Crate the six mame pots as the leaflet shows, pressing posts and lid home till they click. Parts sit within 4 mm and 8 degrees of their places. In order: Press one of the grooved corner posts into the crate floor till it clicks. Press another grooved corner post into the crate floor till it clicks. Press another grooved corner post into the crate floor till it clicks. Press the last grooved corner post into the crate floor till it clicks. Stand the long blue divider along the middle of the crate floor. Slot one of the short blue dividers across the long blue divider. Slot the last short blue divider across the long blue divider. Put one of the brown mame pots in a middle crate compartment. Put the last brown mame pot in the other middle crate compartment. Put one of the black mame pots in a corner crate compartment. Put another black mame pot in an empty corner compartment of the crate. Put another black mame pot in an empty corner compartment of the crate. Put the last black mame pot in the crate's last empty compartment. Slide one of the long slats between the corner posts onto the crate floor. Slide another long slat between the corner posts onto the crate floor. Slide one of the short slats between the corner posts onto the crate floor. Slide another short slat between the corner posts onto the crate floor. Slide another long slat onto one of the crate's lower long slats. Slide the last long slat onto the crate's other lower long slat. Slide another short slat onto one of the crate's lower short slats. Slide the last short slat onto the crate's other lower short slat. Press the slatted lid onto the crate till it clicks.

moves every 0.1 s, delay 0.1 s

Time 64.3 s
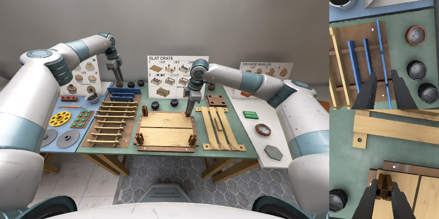C549 R537625356500600500497500400027e614565322 L420615416500600500502500600030e404543331 E500549

R500506499
R500507499
R500507499
R500510499
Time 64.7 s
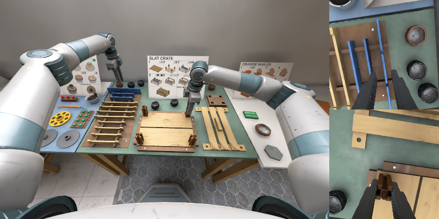C549 R537626356500600500497500400027e614566322 L420615416500600500502500600030e404543332 E500549

R500512499
R500499499
hold
R500499499
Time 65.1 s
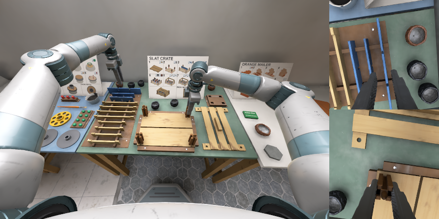C549 R537627357500600500497500400027e614566323 L420615416500600500502500600030e404543332 E500549

hold
hold
hold
R500498499
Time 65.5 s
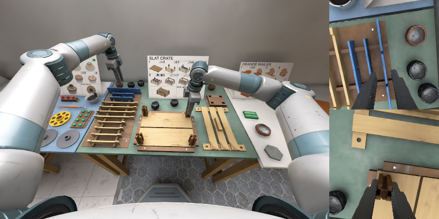C549 R537626356500600500497500400027e614566322 L420615416500600500502500600030e404543331 E500549

R500497499
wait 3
L500509498
L500521498
L501535498
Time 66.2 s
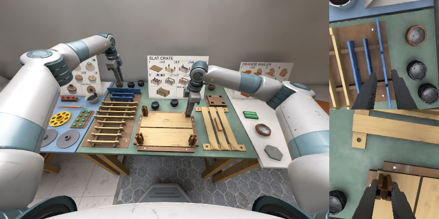C549 R537626356500600500497500400027e614566322 L420616416500600500502500600030e403543331 E500549

L501542498
L501540498
L501532498
L501519498
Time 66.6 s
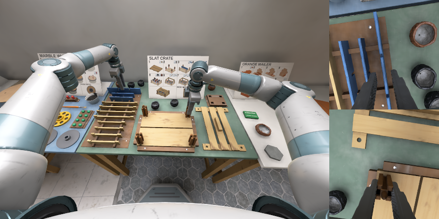C549 R537626356500600500497500400027e614566322 L421629415500600500502500600030e404550332 E500549

hold
hold
hold
R500498499500500500517 L500499498500500500470
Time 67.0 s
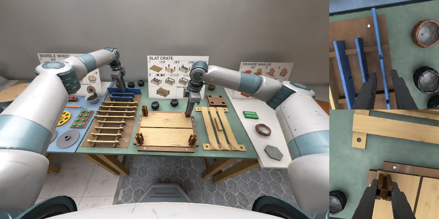C549 R537626356500600500497500400027e614566322 L421633416500600500502500600030e405553332 E500549

hold
hold
hold
hold
hold
